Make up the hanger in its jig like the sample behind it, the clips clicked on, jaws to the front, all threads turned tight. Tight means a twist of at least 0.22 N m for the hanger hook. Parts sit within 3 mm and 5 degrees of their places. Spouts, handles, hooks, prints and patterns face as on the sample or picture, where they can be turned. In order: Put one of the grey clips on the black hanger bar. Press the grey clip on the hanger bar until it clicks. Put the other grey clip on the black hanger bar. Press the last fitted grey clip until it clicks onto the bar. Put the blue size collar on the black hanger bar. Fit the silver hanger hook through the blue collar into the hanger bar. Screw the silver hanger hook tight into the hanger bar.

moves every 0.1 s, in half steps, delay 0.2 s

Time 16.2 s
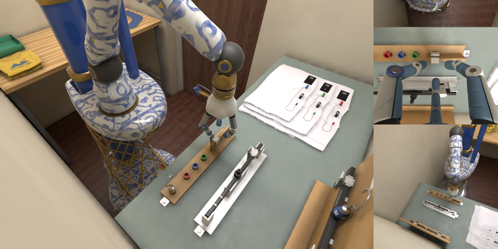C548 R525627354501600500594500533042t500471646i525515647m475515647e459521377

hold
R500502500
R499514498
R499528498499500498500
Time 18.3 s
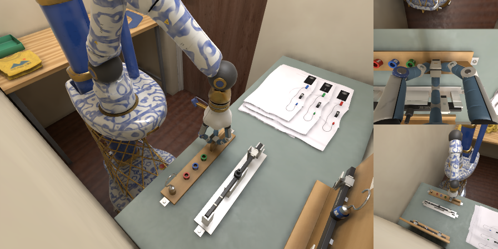C548 R525639354501600499594499533021t500481646i516510646m485508645e464524374

R498478501m520489488
R500452500
R501424497
R498422475
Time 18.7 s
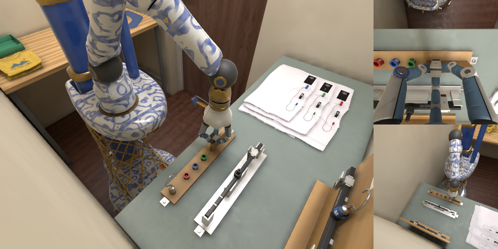C548 R524637354501600499594499533019t500482645i516510645m486508645e463524375

R492448435
R491476402501500502500
R489492389
R488498387t500517491i480485487
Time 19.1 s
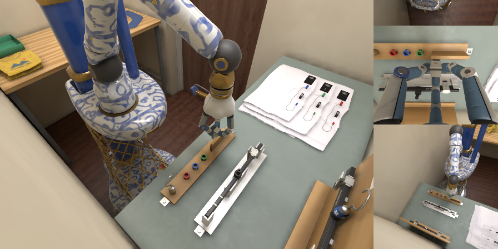C548 R524623348502600498594499533019t500482645i516510645m486508645e457521377

R488500387500500500500
R489500389
R489500391
R491504405498500501500
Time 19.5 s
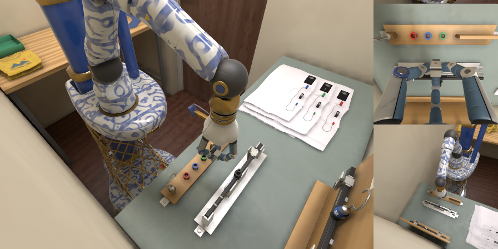C548 R522622325501600500594499533019t500482645i516509645m486508645e460526366

R492510421
R496516445
R497520471m518489489
R498516487500500500500
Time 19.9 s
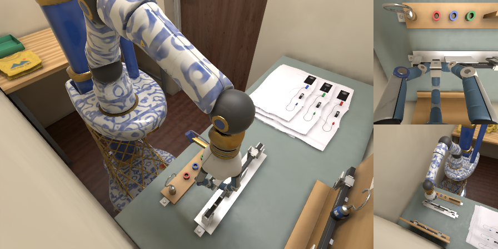C548 R520623304500600500594500533019t500482645i516509646m487508645e462533355

hold
hold
hold
hold
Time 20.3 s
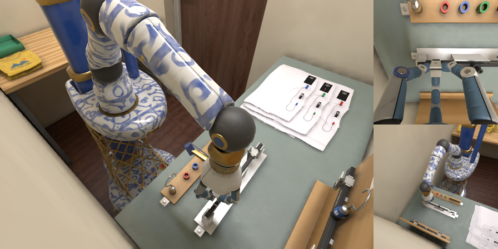C548 R520626300500600500594500533019t500482645i516509646m486508645e463536352

hold
R505512497
R508524494
R507530495
R502528499
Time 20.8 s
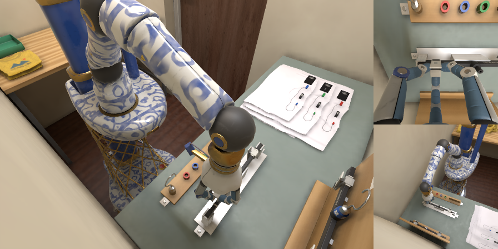C548 R520627300500600500594500533019t500482645i516509646m486508645e464537352

R500524500
R500522500
R501518502
R501512502t500518490i480484486
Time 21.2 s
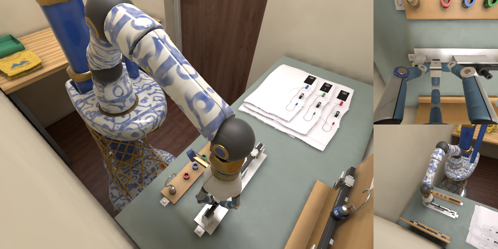C548 R521633299500600500594500533019t500482645i516509645m486508645e465539350

R500506500
hold
hold
Rt500514493i484488490m514491492
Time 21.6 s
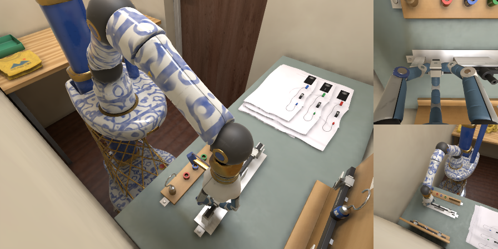C548 R521636299500600500594500533019t500482645i516509645m486508645e466540349

Rt500505498i494496497m505497498
Rt500499500i501500500m499500500
Rt500499500i501500500m499501500
Rt500498500i501500500m499501500
R500500500t500498500i502501500m498501500
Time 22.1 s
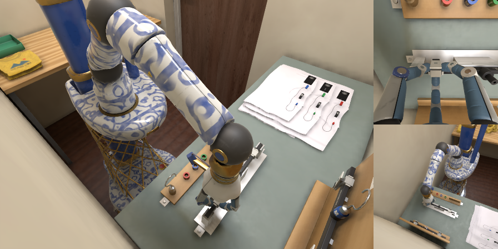C548 R521636299500600500594500533021t500481646i517510646m485508646e466540349

Rt500496500i503502500m497502500
Ri504502500
Ri503501500m496503500
Ri502501500m496502500
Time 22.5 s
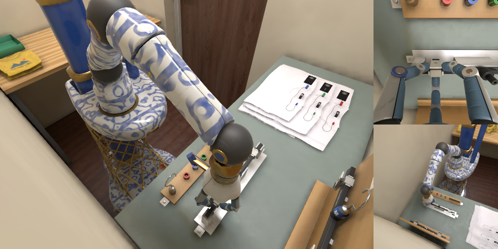C548 R521636299500600500594500533027t500478646i519511646m483510646e466540349

R500496500t500499501m496502501
R500484500t500498501
R500470500
R502466499
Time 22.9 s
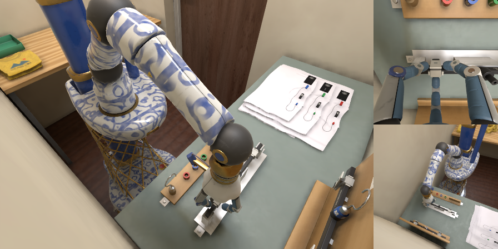C548 R521636299500600500594500533034t500475646i522512646m479512646e466540349

R503472501
R503484501
R500492500
hold
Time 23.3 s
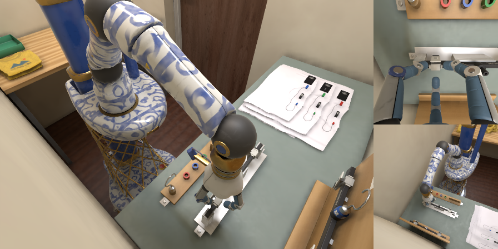C548 R522630299500600500594500533036t500474647i522513646m478513647e465538350

hold
Rt500503500i499499501m503498500
Rt500505500i497498501m505497500
Rt500505500i496498500
Rt500505500i495498500m505497500
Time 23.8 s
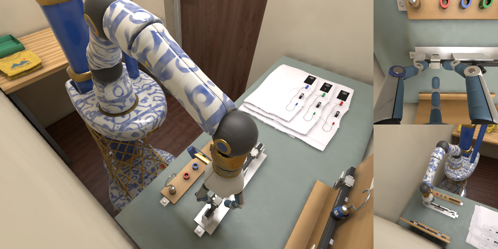C548 R522629299500600500594500533035t500474647i522513646m478513647e465538351

Rt500505500i495497500m505497500
Rt500505500i495498500m505497500
Rt500505500i495497500m505497500
Rt500505500i495497500m505497500
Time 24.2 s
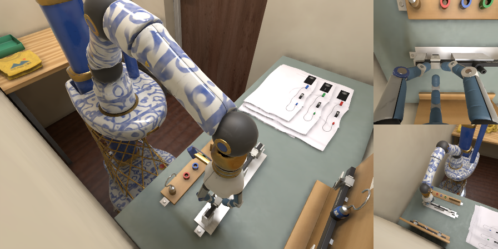C548 R522629299500600500594500533023t500480647i518510647m484509647e465538351

Rt500505500i495497500m505497500
Rt500505500i495497500m505497500
Rt500505500i495497500m505497500
Rt500505500i495497500m505497500
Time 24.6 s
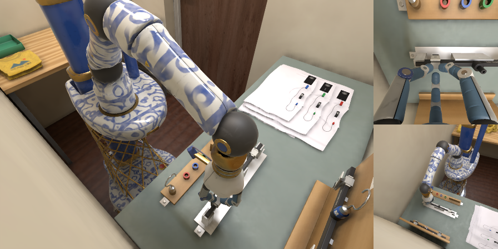C548 R522629299500600500594500533011t500487647i512507647m489506647e465538351

Rt500505500i495497499m504497499
Rm502499499
R500502500t500504498i494497497m507496496
R500510500t500505497i494496496
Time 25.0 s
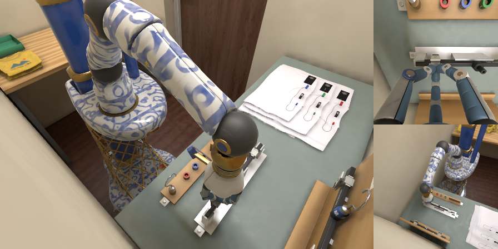C548 R522629299500600500594500533001t500492647i508504647m493504648e465538351

R499518498i494496497
R499522498t500504498
R500520500i494497497
R500522500m507496497
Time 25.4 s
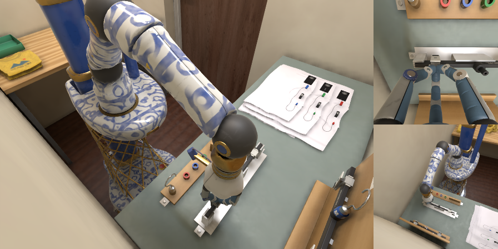C548 R522631299500600500594500533000t500493647i507504647m494504647e465539350

R500532500t500511494i486493491m515492491
R500538500t500525483i469483473m532482472
R500544500t500536469i458477451m542476449
R498542501t500537467i458476448m543475446
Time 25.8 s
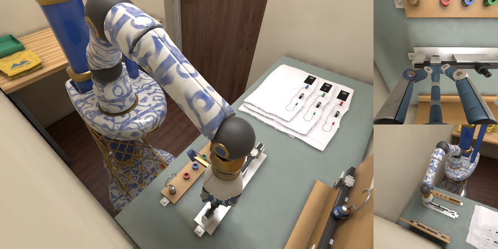C548 R522632299501600499594499533000t500493647i507503647m495503647e465539350

R498538504502500503500t500536468m542475447
R498524504t500535469i458476450m542475448
R498510504
R497494502
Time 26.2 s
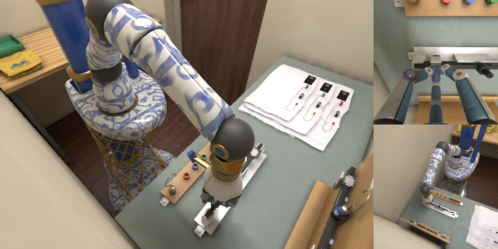C548 R522633299501600499594499533000t500495645i505503645m496503645e466539350

R497480502
R501480502
Ri458477449
R500498500
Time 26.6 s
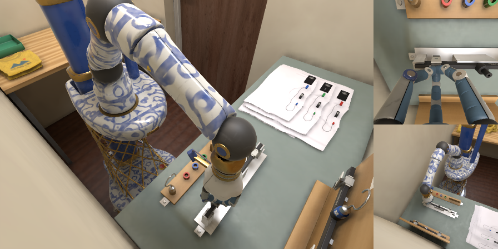C548 R522631299500600500594500533000t500495645i506502646m496503646e465539350

hold
hold
Rt500533472i460477453m540476451
R500492500t500529476i464479459m537479458
R499478503t500510490i482489482m518489482
